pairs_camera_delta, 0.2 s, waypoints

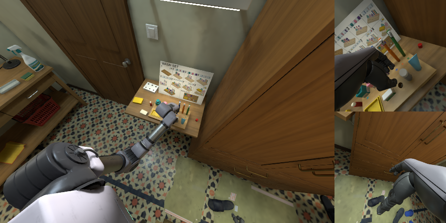R 310 581 556, 0 50 87, 71 -61 35, 96, tips 15 -12 123, 26 105 124, 5 106 125, -16 106 122, -40 102 103. L 54 22 845, 2 50 87, -57 72 -40, 28, tips 15 -26 124, 22 -69 125, 5 -69 125, -11 -40 65, -27 -38 59. Base. Head 45 60. Camera 856, 0 -50 -87

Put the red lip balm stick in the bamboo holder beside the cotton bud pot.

R: position x=-1 y=+0 z=+1 thumb thumb_x=+0 thumb_y=+0 thumb_z=+0 index index_x=+0 index_y=+0 index_z=+0 ring ring_x=+0 ring_y=+0 ring_z=+0 | L: position x=-50 y=-39 z=+9 rotation rx=-0.1 ry=-0.4 rz=+0.2 grip=+1 thumb thumb_x=+1 thumb_y=+2 thumb_z=+0 index index_x=+0 index_y=+0 index_z=+0 middle middle_x=+0 middle_y=+0 middle_z=+0 ring ring_x=+0 ring_y=+0 ring_z=+2 little little_x=+0 little_y=+0 little_z=+1
